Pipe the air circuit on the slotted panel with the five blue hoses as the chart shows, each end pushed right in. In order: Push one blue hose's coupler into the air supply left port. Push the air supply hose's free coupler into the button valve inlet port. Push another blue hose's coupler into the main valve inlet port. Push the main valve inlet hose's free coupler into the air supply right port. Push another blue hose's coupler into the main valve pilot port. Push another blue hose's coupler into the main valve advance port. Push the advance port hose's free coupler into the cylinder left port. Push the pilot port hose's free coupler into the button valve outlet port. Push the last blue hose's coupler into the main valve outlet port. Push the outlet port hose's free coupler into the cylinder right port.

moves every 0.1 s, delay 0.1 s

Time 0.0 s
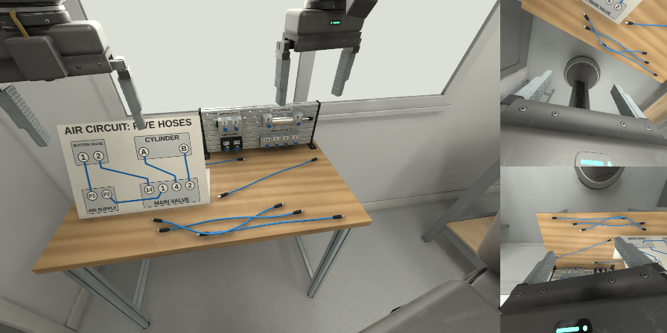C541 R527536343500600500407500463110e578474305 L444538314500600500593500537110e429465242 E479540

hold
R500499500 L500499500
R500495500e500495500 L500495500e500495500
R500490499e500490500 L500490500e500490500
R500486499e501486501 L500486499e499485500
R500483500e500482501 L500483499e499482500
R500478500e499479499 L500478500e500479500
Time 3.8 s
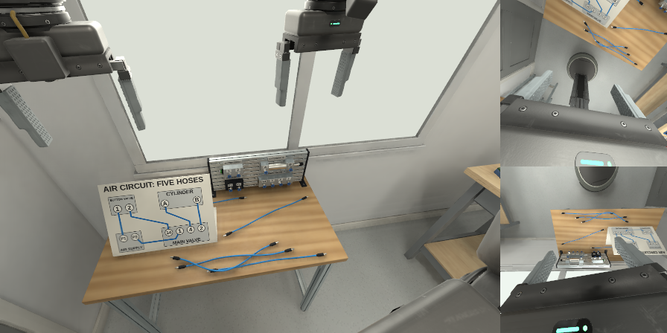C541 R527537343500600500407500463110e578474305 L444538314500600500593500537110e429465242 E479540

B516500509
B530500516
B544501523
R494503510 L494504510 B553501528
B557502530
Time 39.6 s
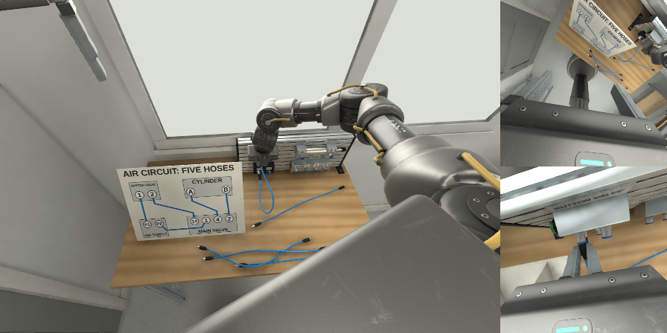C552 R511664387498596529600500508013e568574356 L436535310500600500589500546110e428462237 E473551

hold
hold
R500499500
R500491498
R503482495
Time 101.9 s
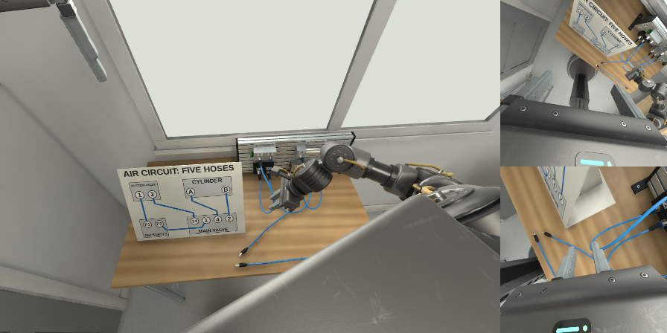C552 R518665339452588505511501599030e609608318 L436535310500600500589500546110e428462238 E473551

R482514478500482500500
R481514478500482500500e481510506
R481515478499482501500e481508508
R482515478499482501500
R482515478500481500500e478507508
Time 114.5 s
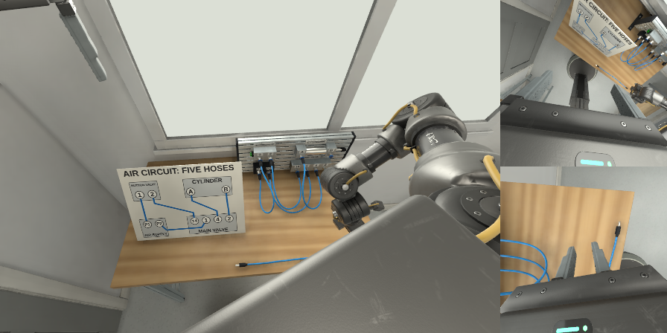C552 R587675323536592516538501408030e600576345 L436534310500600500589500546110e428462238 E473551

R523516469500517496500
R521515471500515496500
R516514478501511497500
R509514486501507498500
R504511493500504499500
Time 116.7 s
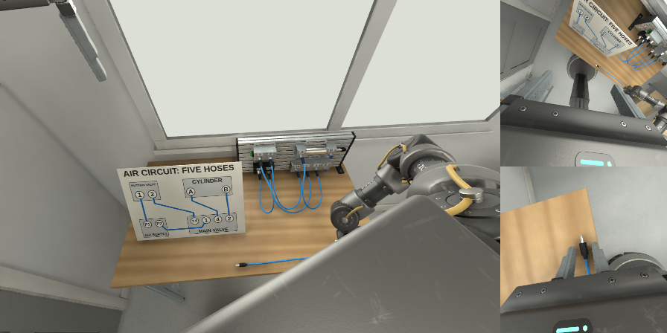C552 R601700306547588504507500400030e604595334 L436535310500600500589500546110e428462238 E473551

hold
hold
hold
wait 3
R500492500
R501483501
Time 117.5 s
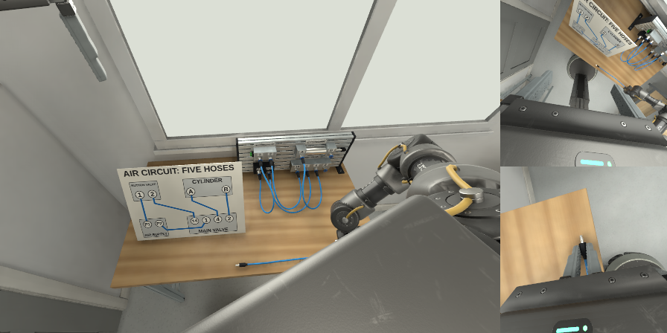C552 R601700306547588503507500400012e604595334 L436534310500600500589500546110e428462238 E473551

R501477507500497500500
R501475514500493501500
R501478522500488501500
R501482529500485501500
R501483533501483501500
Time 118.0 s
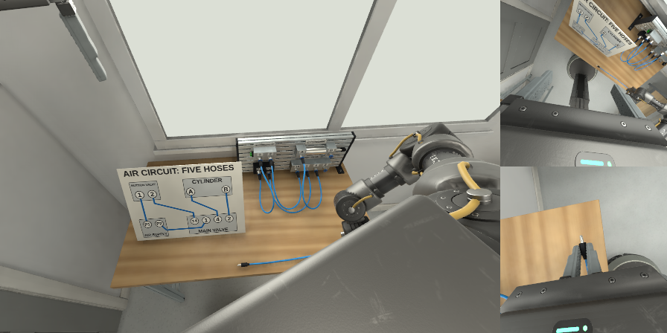C552 R601688312545589508518500402012e609587335 L436534310500600500589500546110e428462238 E473551

R501483534501482501500
R499482534501482500500
R498481534502482500500
R498481533502482499500
R496481534502482499500
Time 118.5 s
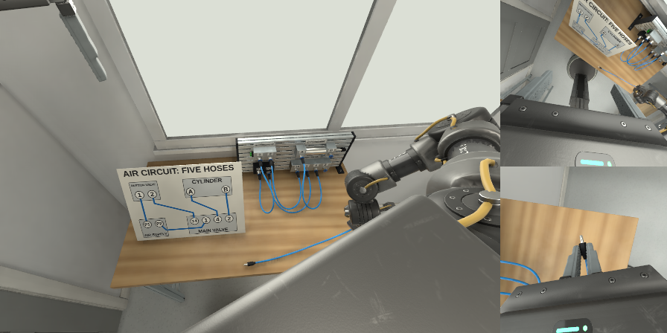C552 R601679330539589523549502413012e618575333 L436534310500600500589500546110e428462238 E473551

R495481534502482499500
R495482534502482499500
R493483534502482498500e512484492
R491485535502482498500e510486493
R487491536502482498500e507491496
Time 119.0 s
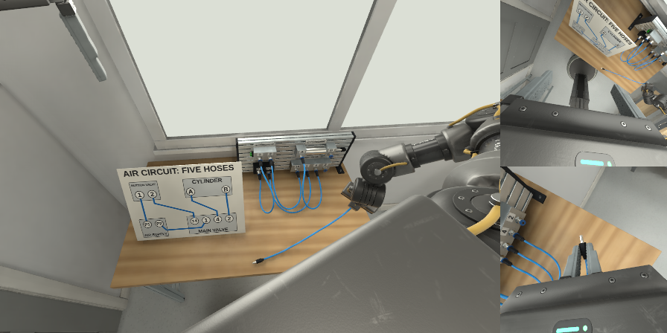C552 R598669349531587538575502434012e626565328 L436534310500600500589500546110e428462238 E473551

R485497537501481498500
R482506538500481499500
R480514539500482499500
R484519534499482499500
R490520527498482500500
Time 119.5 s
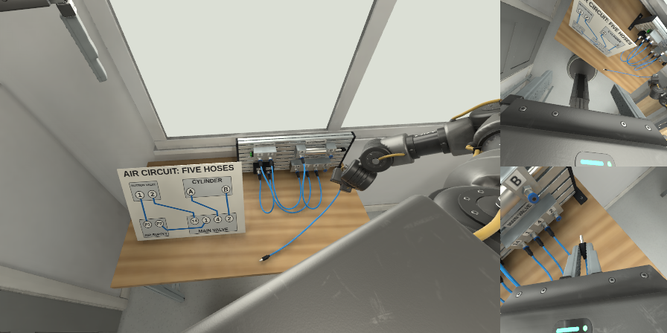C552 R590670370519586548593500464012e625564329 L436535310500600500589500546110e428462238 E473551

R495520521498482501500
R499520517498482501500
R501518513498483501500
R501517512498485501500
R501517512499489500500
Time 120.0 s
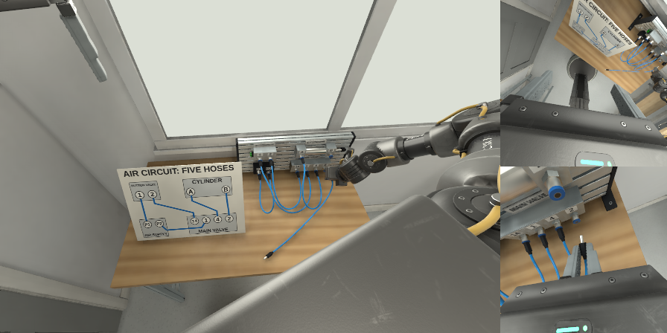C552 R587680382502588548600500496012e622568331 L436535310500600500589500546110e428462238 E473551

R501516513499492500500e489507509
R500512512
R499508509500499500500
R500505503
hold
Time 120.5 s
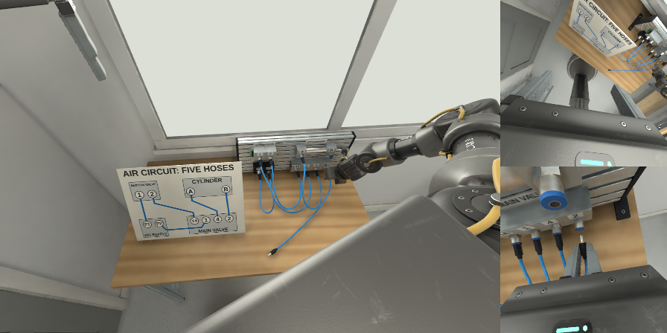C552 R588687388496588547600500509012e617572334 L436534310500600500589500546110e428462237 E473551

R500499500
hold
hold
hold
R500500502
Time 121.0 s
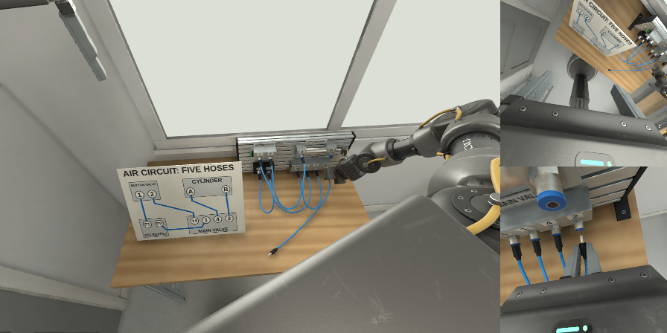C552 R588688389496588547600500509012e617572335 L436534310500600500589500546110e428462238 E473551

R500501503
R499500504
R499500505500500500508
R499500505
R499500505
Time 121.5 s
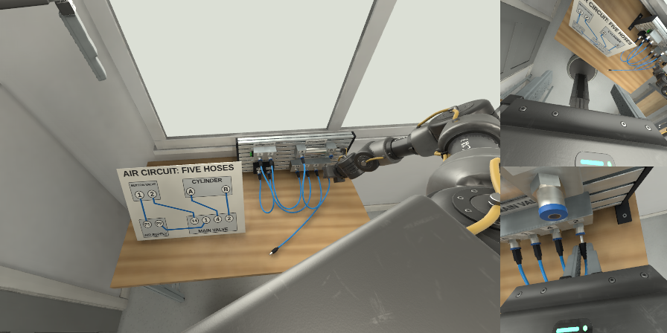C552 R587688391496588547600500509012e616572335 L436534310500600500589500546110e428462238 E473551

R499500507
R499500510
R499500511
R499500511
R500500510
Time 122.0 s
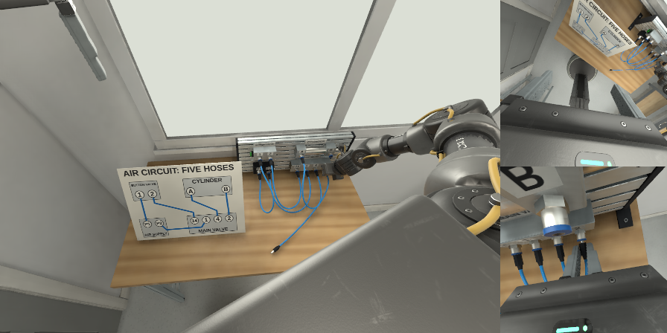C552 R587688394496589546600500509013e614573337 L436534311500600500589500546110e428462238 E473551

R500500508
hold
R500500506
R500500503
R500500500
R500500498
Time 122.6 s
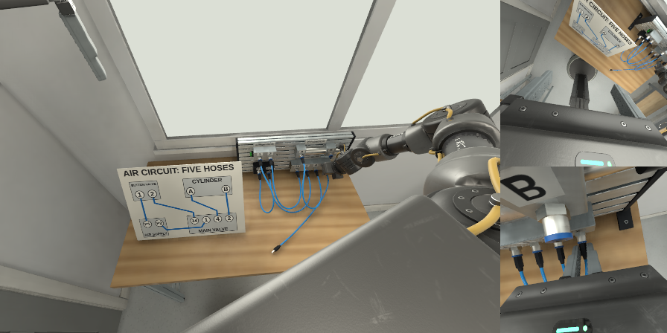C552 R587688395496589546600500509013e614573337 L436534311500600500589500546110e428462238 E473551

R500500497
hold
hold
R500499498500500500514
R500499498500500500513
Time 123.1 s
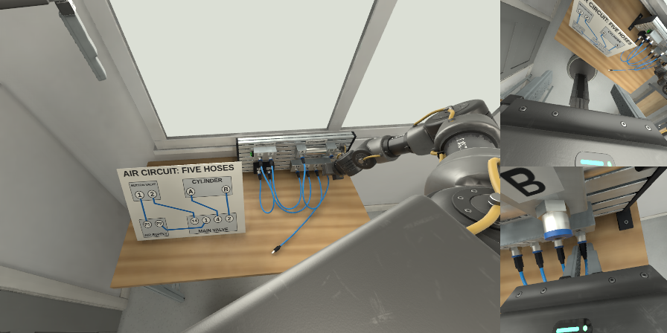C552 R587688394496588547600500509013e614573336 L436534310500600500589500546110e428462237 E473551

hold
R500499499
R500495498
R500486495
R498476491500497500500
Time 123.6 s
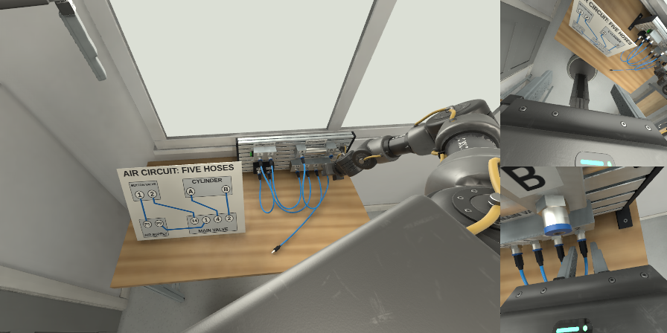C552 R587687393496588547600500509026e615573336 L436534310500600500589500546110e428462238 E473551

R494469487499493500500
R490466484500489501504
R486467483500485501500
R484469482500482501500
R483470482501481501500
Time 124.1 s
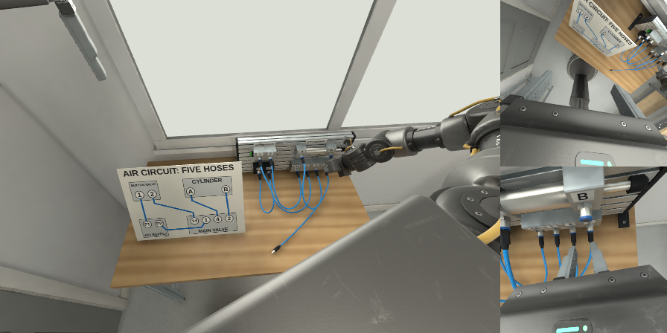C552 R583671386488588546597500524030e626563328 L436534310500600500589500546110e428462238 E473551

R483472481501482501500
R482475480500482501500
R481477479500481501500
R481481478501481501500
R481487477501482501500
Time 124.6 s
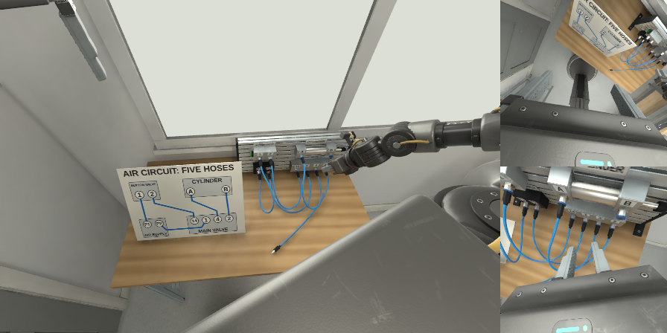C552 R574656375472587540583501556030e634556319 L436534310500600500589500546110e428462238 E473551

R481492476500482501500
R480497476500482501500
R480501476500482500500
R480504476500482500500
R480506476500482500500
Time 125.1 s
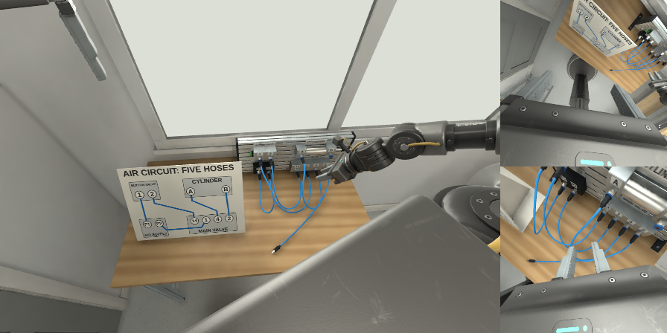C552 R563652362459586529558501581030e636555316 L436534310500600500589500546110e428462238 E473551

R480509475499481500500
R481512475499481500500
R481514476500482500500e488504517
R480515475500482500500e486505518
R480514477500482500500
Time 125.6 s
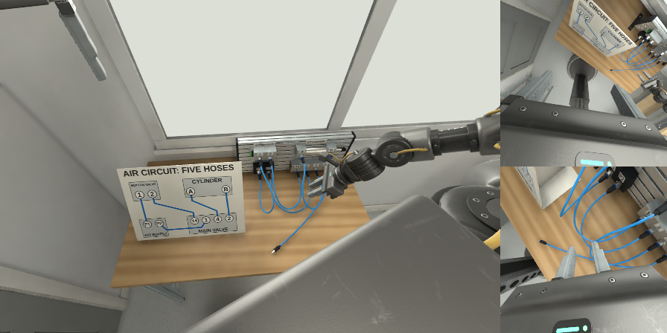C552 R553658348452587513527501596030e631558322 L436534310500600500589500546110e428462238 E473551

R481517475499482500500
R481516476500482500500
R481517475500481500500
R482517476500482500500
R482518476500482500500
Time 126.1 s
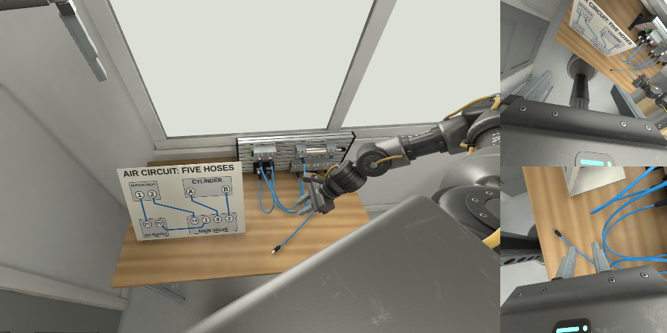C552 R542667335450587496492501600030e622564332 L436534310500600500589500546110e428462238 E473551

R482517476500482500500
R482517475500482500500
R482517476500482500500
R482517476500482500500
R484516478500483500500e470514515
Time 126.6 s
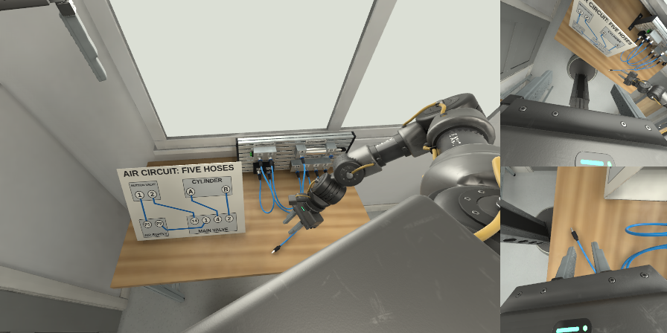C552 R532677322455587479458500591030e609573341 L436534310500600500589500546110e428462238 E473551

R486515480500485500500e471513513
R489514484500488500500
R493515490500493500500
R497512495500497501500
R499506498
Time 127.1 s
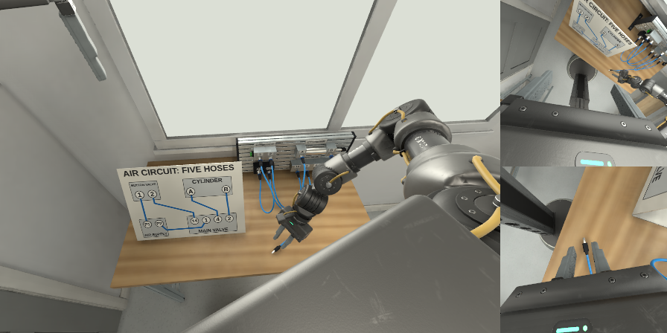C552 R525685312461587468437500578030e595580346 L436534310500600500589500546110e428462237 E473551

R500500500500500500500
R500499500
hold
hold
R499507500
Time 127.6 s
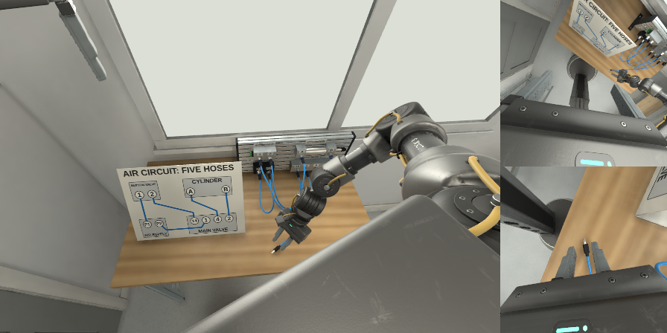C552 R525687312461586468437500577030e594582346 L436534310500600500589500546110e428462238 E473551

R499515499
R500519499500501500500
R500519500
R500517500
R499514500
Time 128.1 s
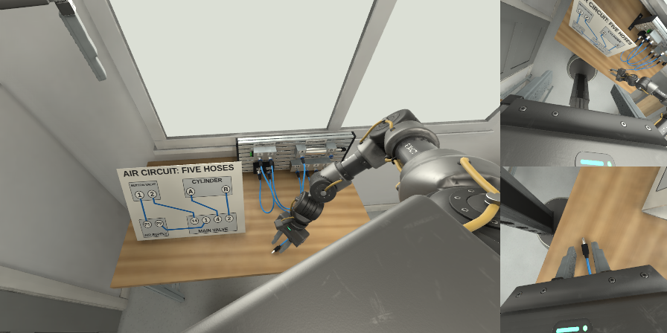C552 R525694312461586468437500578030e592587345 L436534310500600500589500546110e428462238 E473551

R500511500
R500508500
hold
hold
R500501499501500499470
